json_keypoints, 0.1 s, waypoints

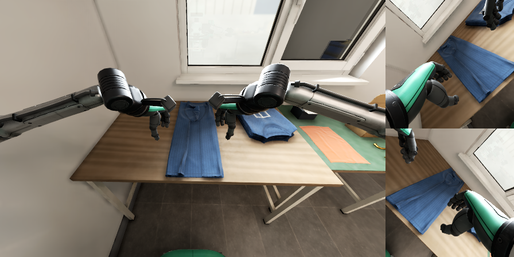R 461 -107 1042, 1 0 -100, 97 25 1, 53, tips 15 13 125, 21 81 126, 4 81 126, -12 81 122, -28 83 109. L 465 111 1032, 0 1 -100, -97 26 0, 52, tips 15 -13 124, 21 -81 125, 4 -80 125, -12 -81 122, -27 -83 109. Base. Head 0 36. Camera 128 0 1337, 75 0 -66, 0 -100 0
{"right": {"points": [460.1, -107.4, 1161.6, 425.6, -116.3, 1041.4, 496.3, -97.8, 1041.9], "thumb": [15.2, 12.6, 124.5], "index": [20.9, 80.8, 125.6], "middle": [3.7, 80.6, 125.6], "ring": [-12.4, 81.4, 121.7], "little": [-27.9, 83.1, 109.0]}, "left": {"points": [464.3, 110.5, 1152.3, 429.9, 120.5, 1032.2, 499.9, 101.9, 1032.5], "thumb": [15.0, -13.2, 124.1], "index": [21.1, -80.7, 125.1], "middle": [4.5, -80.5, 125.4], "ring": [-12.3, -80.8, 121.8], "little": [-27.0, -82.9, 109.5]}, "base": [0.0, 0.0, 0.000], "head": [0.000, 0.628]}

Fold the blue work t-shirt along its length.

{"right": {"points": [460.2, -107.5, 1121.6, 425.4, -116.7, 1001.4, 496.5, -97.4, 1001.9], "thumb": [15.1, 12.8, 124.5], "index": [21.0, 81.4, 125.6], "middle": [3.7, 80.8, 125.6], "ring": [-12.4, 82.0, 121.7]}, "left": {"points": [464.4, 110.5, 1112.3, 430.0, 120.5, 992.3, 499.7, 101.9, 992.4], "thumb": [14.8, -12.6, 124.1], "index": [21.2, -80.5, 125.1], "middle": [4.5, -80.3, 125.4], "ring": [-12.4, -81.4, 121.8], "little": [-27.1, -82.9, 109.5]}, "base": [-0.3, 0.2, -0.001], "head": [-0.002, 0.628]}
